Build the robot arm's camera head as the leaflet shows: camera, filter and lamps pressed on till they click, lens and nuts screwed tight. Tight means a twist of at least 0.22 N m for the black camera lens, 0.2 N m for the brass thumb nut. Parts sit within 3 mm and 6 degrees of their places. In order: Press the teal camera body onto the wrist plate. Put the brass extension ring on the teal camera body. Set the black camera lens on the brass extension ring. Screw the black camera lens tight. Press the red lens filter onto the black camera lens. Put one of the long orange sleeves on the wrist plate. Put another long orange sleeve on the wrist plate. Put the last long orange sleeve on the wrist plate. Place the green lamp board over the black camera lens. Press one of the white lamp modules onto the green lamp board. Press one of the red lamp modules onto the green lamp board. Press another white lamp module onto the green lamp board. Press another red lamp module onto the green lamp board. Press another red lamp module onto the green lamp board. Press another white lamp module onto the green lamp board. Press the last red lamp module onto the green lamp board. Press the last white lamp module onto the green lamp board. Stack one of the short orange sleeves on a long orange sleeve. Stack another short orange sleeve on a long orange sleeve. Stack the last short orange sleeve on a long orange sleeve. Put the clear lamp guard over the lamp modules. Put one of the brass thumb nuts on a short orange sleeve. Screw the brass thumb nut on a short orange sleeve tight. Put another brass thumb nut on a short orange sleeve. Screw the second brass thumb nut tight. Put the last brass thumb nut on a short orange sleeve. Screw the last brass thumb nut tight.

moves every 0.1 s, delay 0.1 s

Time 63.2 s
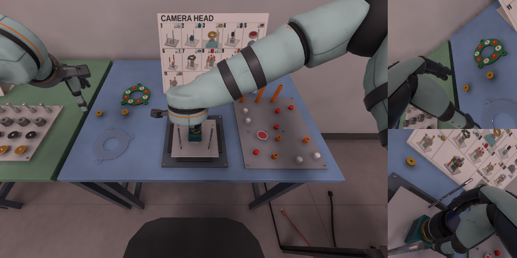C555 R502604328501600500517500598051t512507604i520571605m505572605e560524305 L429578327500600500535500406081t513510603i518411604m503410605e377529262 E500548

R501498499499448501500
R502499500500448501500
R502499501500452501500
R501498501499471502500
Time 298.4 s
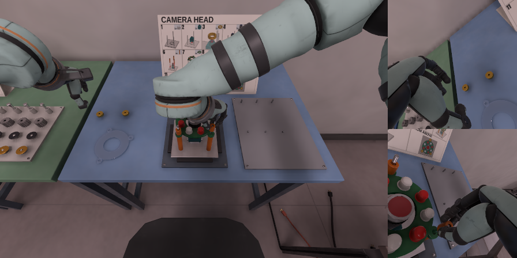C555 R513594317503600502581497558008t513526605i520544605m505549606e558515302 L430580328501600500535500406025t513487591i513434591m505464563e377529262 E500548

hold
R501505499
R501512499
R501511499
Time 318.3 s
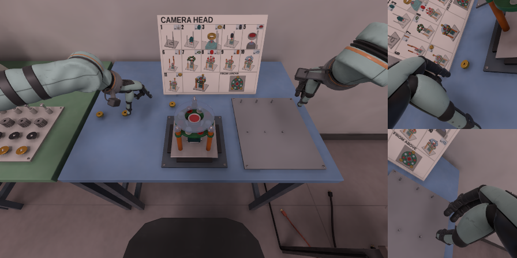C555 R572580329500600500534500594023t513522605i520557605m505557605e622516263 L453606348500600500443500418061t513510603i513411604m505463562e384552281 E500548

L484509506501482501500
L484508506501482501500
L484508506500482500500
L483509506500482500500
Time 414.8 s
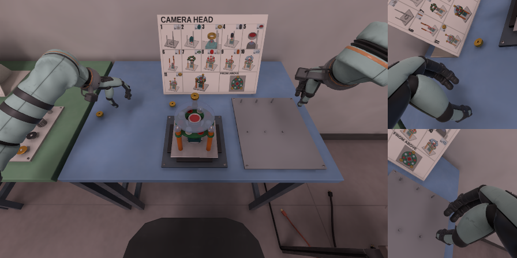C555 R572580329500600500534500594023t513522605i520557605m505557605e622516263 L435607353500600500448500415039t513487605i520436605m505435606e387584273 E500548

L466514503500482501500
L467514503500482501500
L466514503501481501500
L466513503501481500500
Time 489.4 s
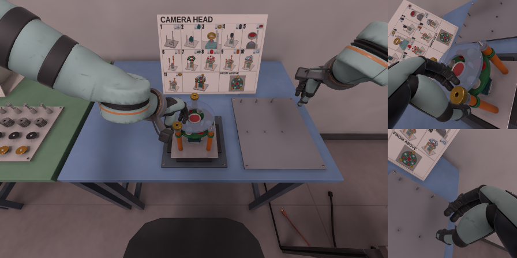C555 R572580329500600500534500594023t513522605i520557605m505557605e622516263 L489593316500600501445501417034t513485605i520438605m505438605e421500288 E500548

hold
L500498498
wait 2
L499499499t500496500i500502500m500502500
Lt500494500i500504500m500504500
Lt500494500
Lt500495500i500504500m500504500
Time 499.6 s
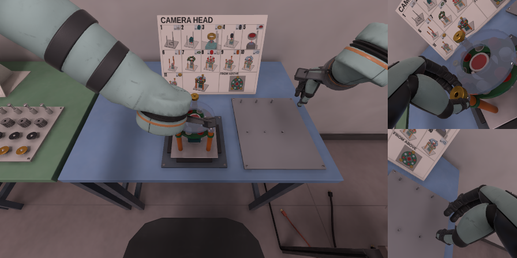C555 R572580330500600500534500594023t513522605i520557605m505557605e622516263 L489594316500600500512500401017t516477604i520447605m505448605e437499291 E500548

hold
Lt497471487
hold
L498498498500501500500
L498498499500505500500
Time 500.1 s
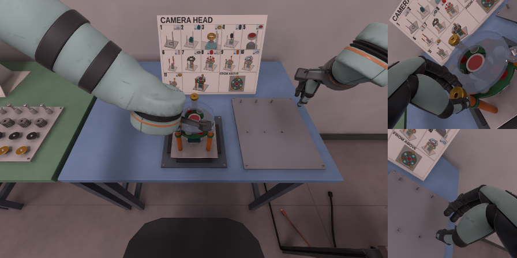C555 R572580329500600500534500594023t513522605i520557605m505557605e622516263 L489594316500600500504500400016t517477604i520448605m505448605e435499291 E500548

L499499499500509500500t495471487
L498498499500507500500
L498498499
hold
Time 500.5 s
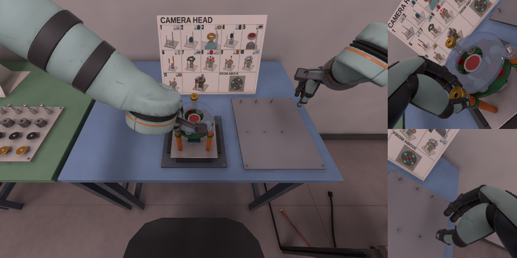C555 R572580330500600500534500594023t513522605i520557605m505557605e621516263 L489594317500600500496500400016t517477604i520448605m505448605e433500291 E500548

hold
L499498499500506500500
L499498499500510500500t493471487i498514494m499514494e493499498
L498498498500507499500
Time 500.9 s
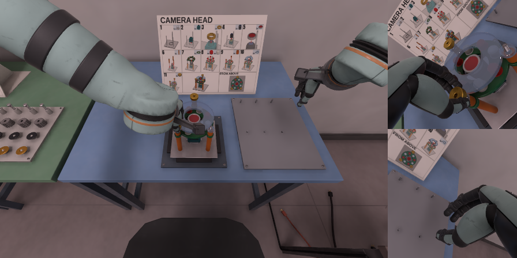C555 R572580330500600500534500594023t513522605i520557605m505557605e621516263 L489594316499600500490500400016t517477604i520448605m505448605e432500291 E500548

hold
L498499499
Lt492472487i497513495m501515493
Lt497479493i497510497m501511495
Lt497492498i499503499m501504498
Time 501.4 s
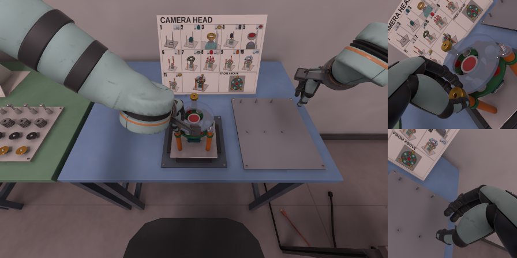C555 R572580329500600500534500594023t513522605i520557605m505557605e621516263 L489594316500600500487500401015t517476604i521449605m504447605e430499290 E500548

Lt500501500i500499500m499500500
Lt499501500m499499500
Lt499501500i500499500m499498500
Lt498502500i500498500m500497500
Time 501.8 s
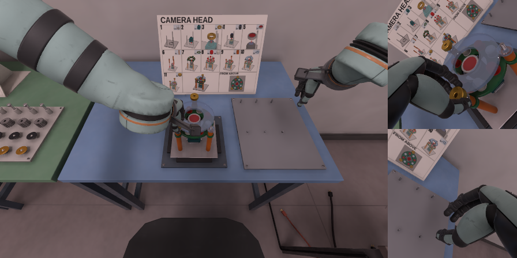C555 R572580329500600500534500594023t513522605i520557605m505557605e622516263 L489594316500600500486500401020t518479604i521447605m503446605e431499290 E500548

Lt498505500i500494500m500493500
Lt496510500i500488500m501490500
Lt496507500i499491500m502492500
Lt497503500
Lt498500500
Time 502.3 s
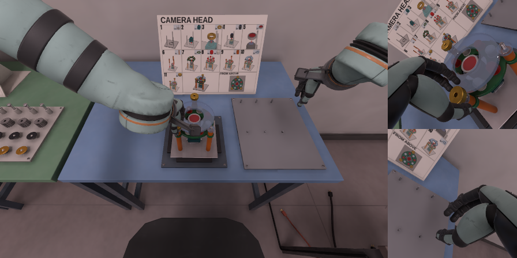C555 R572580329500600500534500594023t513522605i520557605m505557605e622516263 L489594316500600500486500401037t515486604i521437605m504437605e431499290 E500548

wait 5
L499498499
L498498499
hold
hold
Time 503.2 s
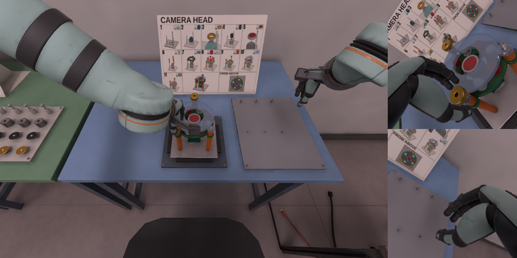C555 R572580329500600500534500594023t513522605i520557605m505557605e622516263 L489593316500600500486500401038t513486604i520436605m505435605e430499290 E500548

Lt500497500i500503500m500503500
Lt500495500i500505500m500505500
Li500505500m500505500
Lt500496500i500505500m500505500
Lt499496500i500505500m500505500
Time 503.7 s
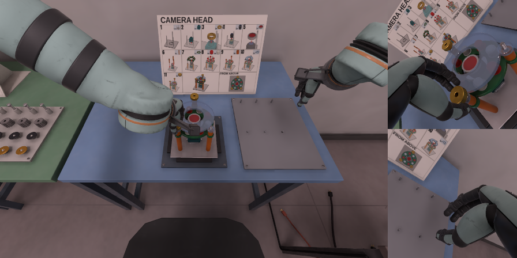C555 R572580329500600500534500594023t513522605i520557605m505557605e622516263 L489593316500600500486500401029t513482604i520440605m505440605e430499290 E500548

Lt499496500i500505500m500505500
Lt500496500i500505500m500505500
Lt500501500i500505500m500505500
Lt500499500i499501500m500501500
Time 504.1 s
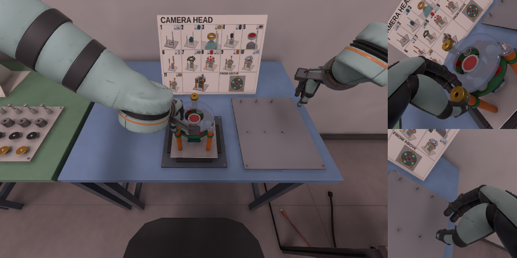C555 R572580329500600500534500594023t513522605i520557605m505557605e622516263 L489593316500600500486500401021t513480605i521446606m505446606e430499290 E500548

Lt501487497i499506498m500505497
Lt502475492i498511496m500510495
Lt504468486i498515494m500514493
Lt503469487
Lt503469487i497516494m499515493
hold
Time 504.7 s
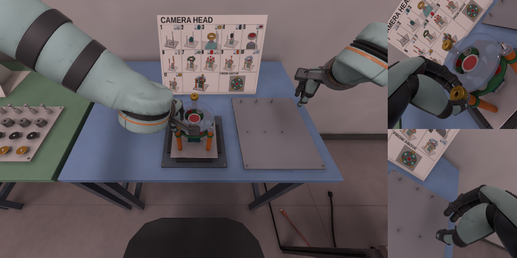C555 R572580330500600500534500594023t513522605i520557605m505557605e622516263 L489594316500600500486500401017t513477604i521447605m506447605e430499290 E500548

hold
hold
L499498499501509500500
L499498499501516500500
L499498499500512500500
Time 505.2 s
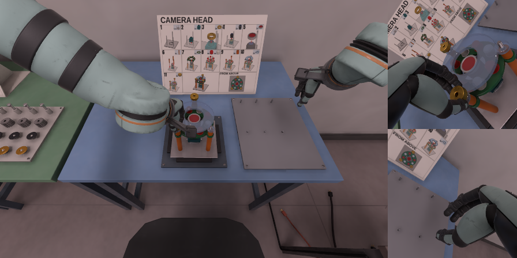C555 R572580330500600500534500594023t513522605i520557605m505557605e622516263 L489593316500600500478500403017t514477604i521447605m505448605e429499290 E500548

hold
hold
Lt499469486m500512494
L500498498500502500500
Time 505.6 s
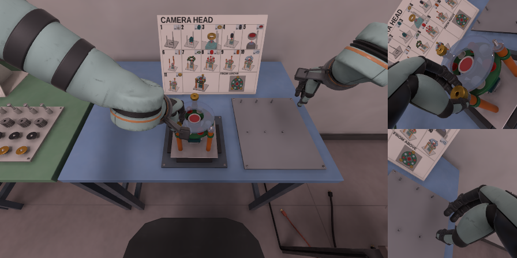C555 R572580329500600500534500594023t513522605i520557605m505557605e622516263 L489593316500600500471500404017t516477604i521447605m505448604e426500289 E500548

L500498498500509500500
L500499498500515500500
L500498498500512500500
Lt496470486i497517493
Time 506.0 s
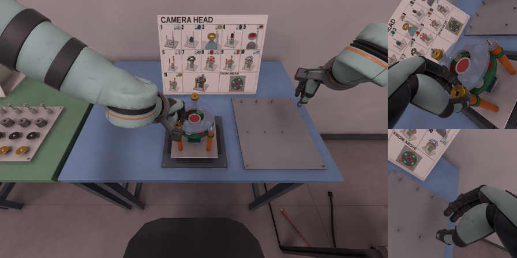C555 R572580329500600500534500594023t513522605i520557605m505557605e622516263 L489593316500600500458500409017t518476604i520446606m505448604e424500289 E500548

hold
hold
L501498498500506499500t494470487i497518493m499512495
L501498498500511499500
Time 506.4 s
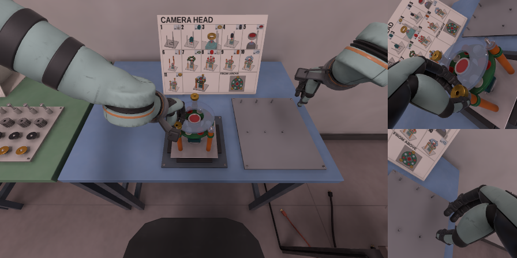C555 R572580329500600500534500594023t513522605i520557605m505557605e622516263 L489593316500600500456500410017t518476604i520446605m505448605e423501288 E500548

L501498498500509500500
Lt492470487
hold
hold
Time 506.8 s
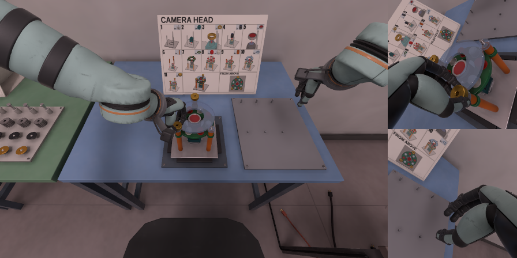C555 R572580329500600500534500594023t513522605i520557605m505557605e622516263 L489593316500600500448500415017t517477604i519445606m504449605e421501288 E500548

L501498498500506500500
L501498498500510500500
hold
Lt509480492i498523491m500509496
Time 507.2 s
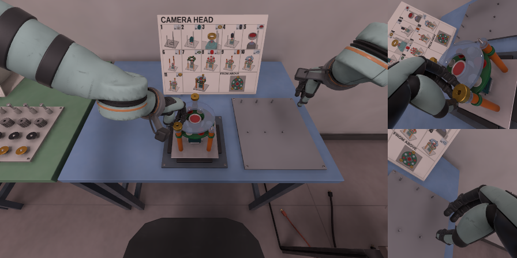C555 R572580329500600500534500594023t513522605i520557605m505557605e622516262 L489593317500600500441500419000t502462599i519447605m504455603e419501287 E500548

L501498495500501500500t512488495i498518494m500510496
Lm500511495
Lt511488495m500512494
Lt511487494i499515494m500514493
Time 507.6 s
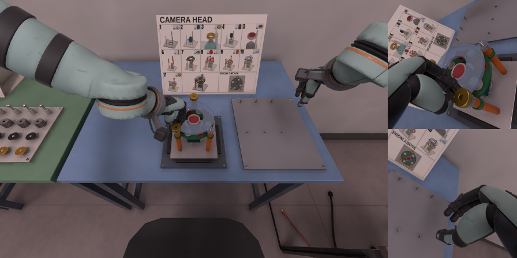C555 R572580329500600500534500594023t513522605i520557605m505557605e621516262 L489593317500600500440500420000t505457598i518453605m505453604e418501287 E500548

hold
L497500496t510487493i498516493m501515492
L494500498t510486493i499517493
L491500500t510487494i500516493
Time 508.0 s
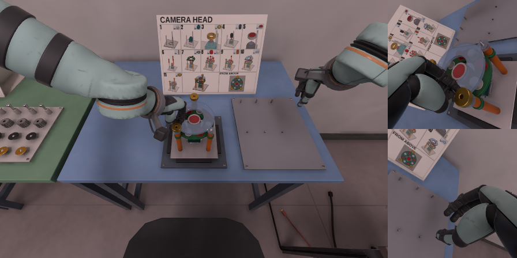C555 R572580329500600500534500594023t513522605i520557605m505557605e621516262 L489593317500600500440500420000t506456598i516453605m505453605e418501287 E500548

L491500499t507497499i501510496m498508495
Lt504516505i499494500m497495499
Lt503529506i499485500m498485499
Lt503532506i500486500m500486500
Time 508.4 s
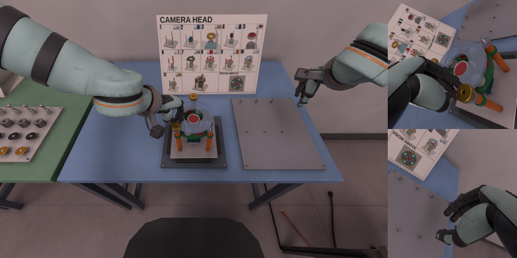C555 R572580329500600500534500594023t513522605i520557605m505557605e621516262 L487593318500600500440500420000t509457598i521448606m506450605e417501286 E500548

Lt504538505i499486499m500488500
Lt504541504i499493499
Lt504543503i499498499m499497500
Lt504542502
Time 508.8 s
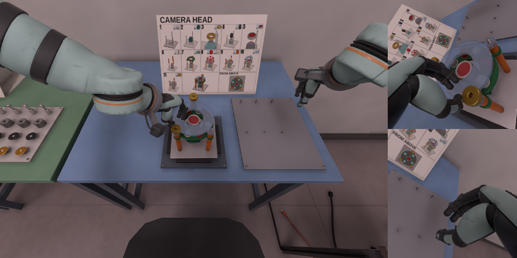C555 R572580329500600500534500594023t513522605i520557605m505557605e621516262 L487593318500600500440500420033t512480603i520434605m506436605e417501286 E500548

Lt501508500
Lt498488501
Lt497482501
Lt498487501i500500501
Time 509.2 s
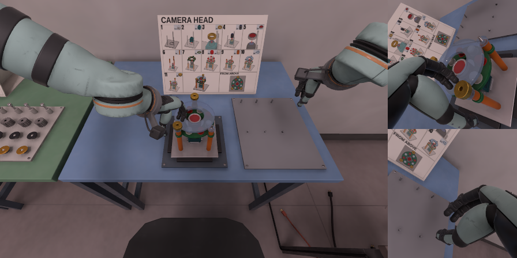C555 R572580330500600500534500594023t513522605i520557605m505557605e622516263 L487593318500600500440500420049t514496604i520435605m505435605e417502287 E500548

hold
hold
hold
L500499498
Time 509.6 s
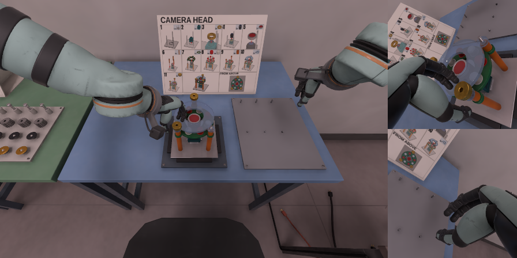C555 R572580329500600500534500594023t513522605i520557605m505557605e622516263 L487593318500600500440500420040t513487605i520435606m505435605e417502287 E500548

L503499497
L506499495
L504499495
hold
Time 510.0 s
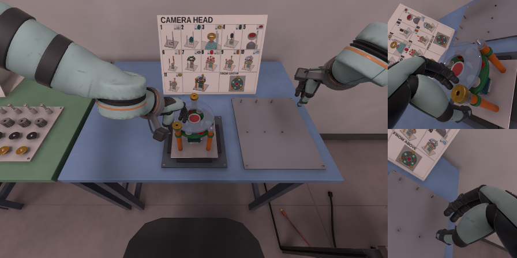C555 R572580329500600500534500594023t513522605i520557605m505557605e622516263 L489593316500600500440500420039t513487605i520435606m505435605e418502288 E500548

hold
L499498499
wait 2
L500499499
L500500499
hold
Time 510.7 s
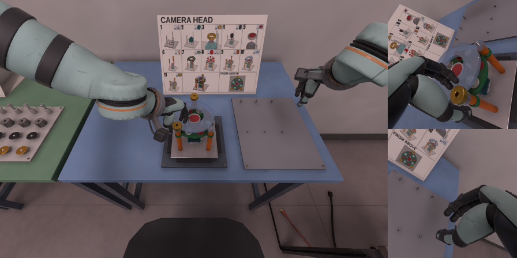C555 R572580329500600500534500594023t513522605i520557605m505557605e622516263 L489593316500600500440500420039t513487605i520435606m505435605e419502288 E500548

hold
Lt500498500i500504500m500502500
Lt500496500i500506500m500505500
Li500506500
Lt500495500i500507500m500505500
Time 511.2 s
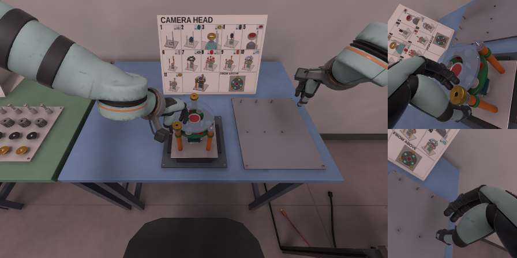C555 R572580329500600500534500594023t513522605i520557605m505557605e622516263 L489594316500600500440500420035t513485605i520438606m505437605e419502288 E500548

Lt500495500i500507500m500505500
Lt500495500i500507500m500505500
Lt500495499i500507499m500505500
Lt500495499i500502499m500505500
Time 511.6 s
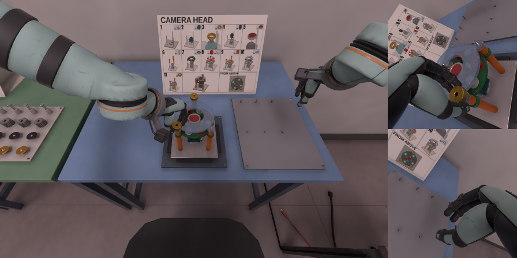C555 R572580329500600500534500594023t513522605i520557605m505557605e622516263 L489594316500600500440500420023t513480605i520445606m505443605e419502288 E500548

Lt500500499m500505500
Lt500495499i499505499m500502499
Lt501483496i498511497m500506497
Lt502476492i497514495m500509495
hold
Lt502477492i498514495m499510496
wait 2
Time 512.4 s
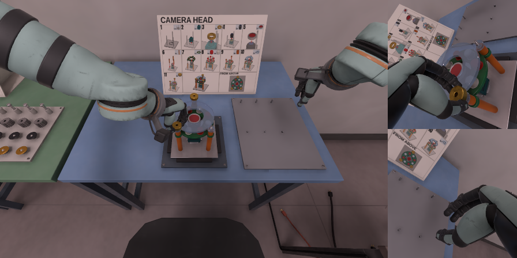C555 R572580329500600500534500594023t513522605i520557605m505557605e622516263 L489594316500600500440500420017t513478604i521447605m505447605e419502288 E500548

L500498499501509500500e501497498
L500498499501516500500
L499498499500512500500
Lt500474490i496515495m500510496
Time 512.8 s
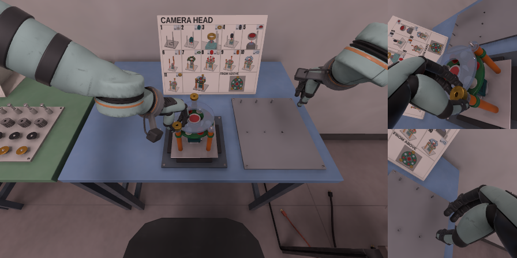C555 R572580330500600500534500594023t513522605i520557605m505557605e622516263 L489594316500600500429500429017t515478604i521448606m504448605e419501287 E500548

L500498498t500471489i496517494m500511495
Lt500469486i496519492m500512494
Li497519492
hold
Lt499469487
L500498498
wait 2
L500498498500506500500
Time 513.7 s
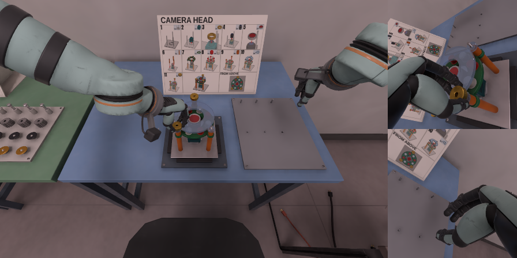C555 R572580329500600500534500594023t513522605i520557605m505557605e622516263 L489594316500600500428500430017t515477604i521448606m504448605e418501287 E500548

L500498498500512500500
L500498498501509500500
hold
L500498499500501500500t497470487
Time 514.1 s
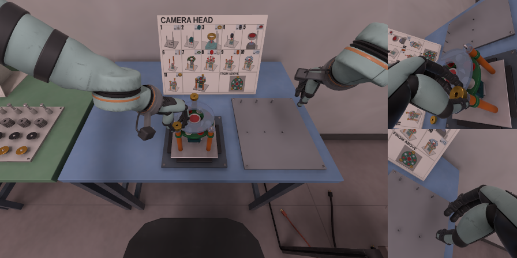C555 R572580329500600500534500594023t513522605i520557605m505557605e622516263 L489594316500600501422500438016t516477604i522448606m503448605e419500286 E500548

hold
hold
L500498499500506500500
L500498499500510500500
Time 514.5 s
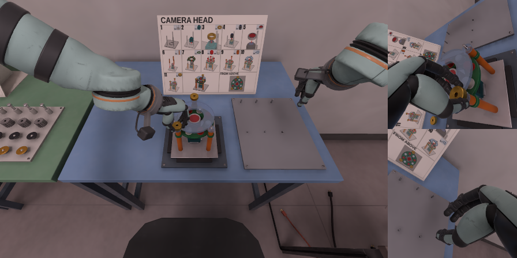C555 R572580329500600500534500594023t513522605i520557605m505557605e622516263 L489594316500600500421500438016t515477604i522448606m503448605e419500286 E500548

L499498499500507500500
Lt496470486i496516493m501514493
hold
hold
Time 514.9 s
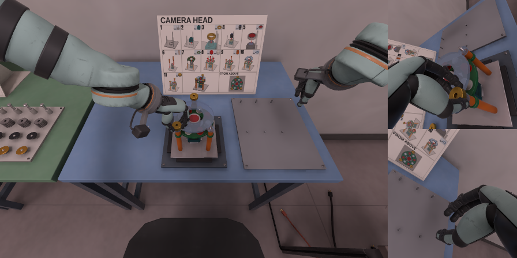C555 R572580330500600500534500594023t513522605i520557605m505557605e622516263 L489594316500600500416500446016t515477604i521450605m504448605e420498286 E500548

L499499499500505500500
L499498499500510500500
L499498499500508500500
Lt494470487i496515494
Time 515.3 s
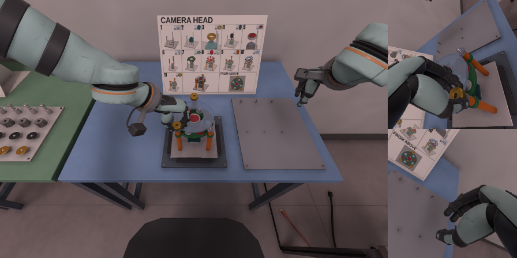C555 R572580330500600500534500594023t513522605i520557605m505557605e622516263 L489594316500600500412500453016t516477604i521450605m505447605e422497285 E500548

hold
hold
L499499499500506500500
L499499499500510500500
L499498499500507500500
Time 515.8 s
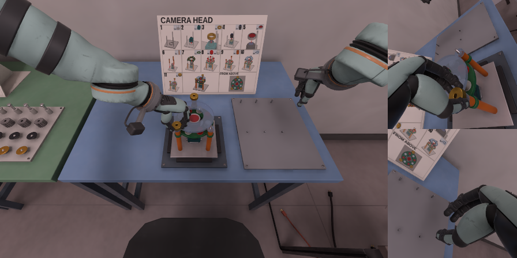C555 R572580330500600500534500594023t513522605i520557605m505557605e622516263 L489594316500600500410500457016t516477604i521450605m505447605e424495285 E500548

hold
Lt492470486m500514494
hold
L499499500500502500500
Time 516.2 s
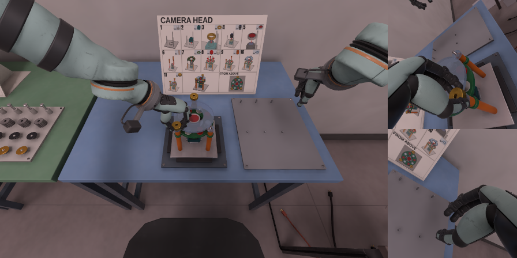C555 R572580330500600500534500594023t513522605i520557605m505557605e622516263 L489594316500600500408500462016t516477604i521450605m505447605e426494284 E500548

L499499500501505500500
L498499502501506500500t493471487i497510496m499515493
L498499503500505500500
hold
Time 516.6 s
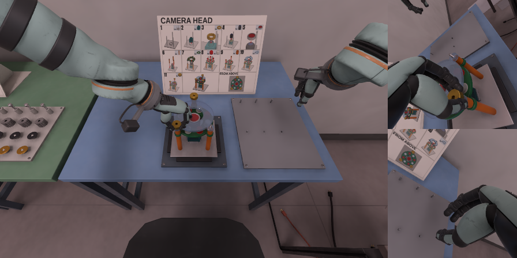C555 R572580330500600500534500594023t513522605i520557605m505557605e621516264 L489594316500600500405500468014t514476604i519453604m506446606e427494285 E500548

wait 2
Lt496485495i500505498m499508497
Lt500501500i501500500m500501500
Li500499500m500499500
Lt499501500i499499500m500498500
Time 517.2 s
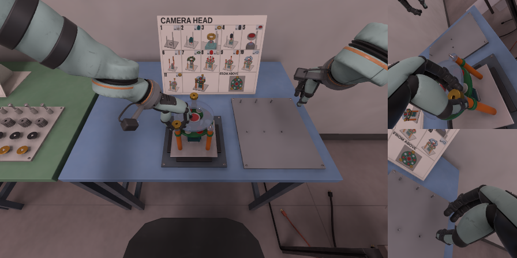C555 R572580330500600500534500594023t513522605i520557605m505557605e621516264 L489593316500600500405500469016t515477604i520452605m506446606e429493285 E500548

Lt498500500i499499500m500498500
Lt498501499i499499499m500497499
L498499500t498506499i500489499m500493499
Lt497509499i500485499m499492499
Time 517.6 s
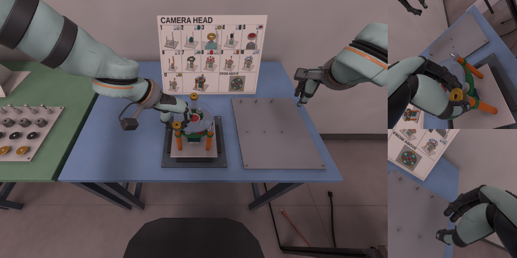C555 R572580330500600500534500594023t513522605i520557605m505557605e621516263 L489594316500600500405500469022t515481605i520448605m506443606e429493284 E500548

Lt498508500i500485500
Lt499502501i500494501
Li500500501
hold
